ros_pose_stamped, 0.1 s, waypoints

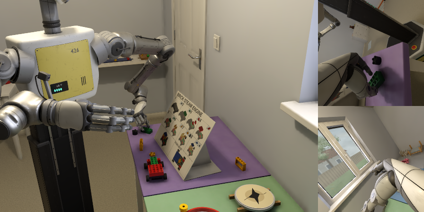R 636 -119 555, 22 94 -25, 97 -18 17, 104, tips 9 -10 133, 25 112 135, 7 113 135, -11 113 131. L -50 506 29, 53 12 -84, -30 95 -5, 21, tips 14 -24 134, 16 -77 136, 7 -47 80, -11 -44 71. Base. Camera 1247 -518 879, -69 60 -40, 67 74 -4
right_pose: {position: {x: 0.6358, y: -0.1192, z: 0.5555}, orientation: {x: -0.574, y: -0.545, z: -0.510, w: 0.337}}
right_gripper: {position: 0.1037}
right_thumb: {thumb_x: 0.0088, thumb_y: -0.0099, thumb_z: 0.1331}
right_index: {index_x: 0.0249, index_y: 0.1122, index_z: 0.1349}
right_middle: {middle_x: 0.0065, middle_y: 0.1127, middle_z: 0.1353}
right_ring: {ring_x: -0.0114, ring_y: 0.1131, ring_z: 0.1314}
left_pose: {position: {x: -0.0501, y: 0.5056, z: 0.0290}, orientation: {x: -0.153, y: 0.946, z: 0.019, w: 0.285}}
left_gripper: {position: 0.0213}
left_thumb: {thumb_x: 0.0143, thumb_y: -0.0243, thumb_z: 0.1341}
left_index: {index_x: 0.0165, index_y: -0.0766, index_z: 0.1358}
left_middle: {middle_x: 0.0072, middle_y: -0.0470, middle_z: 0.0799}
left_ring: {ring_x: -0.0105, ring_y: -0.0435, ring_z: 0.0714}
base: {forward: 0.0000, left: 0.0000, turn_left: 0.000}

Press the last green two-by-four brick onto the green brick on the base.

right_pose: {position: {x: 0.6358, y: -0.1203, z: 0.5557}, orientation: {x: -0.574, y: -0.545, z: -0.511, w: 0.337}}
left_pose: {position: {x: -0.0460, y: 0.5072, z: 0.0210}, orientation: {x: -0.154, y: 0.946, z: 0.021, w: 0.284}}
left_gripper: {position: 0.0157}
left_thumb: {thumb_x: 0.0153, thumb_y: -0.0273, thumb_z: 0.1341}
left_index: {index_x: 0.0165, index_y: -0.0706, index_z: 0.1348}
left_middle: {middle_x: 0.0071, middle_y: -0.0470, middle_z: 0.0800}
left_ring: {ring_x: -0.0106, ring_y: -0.0436, ring_z: 0.0709}
base: {forward: 0.0001, left: 0.0001, turn_left: -0.001}
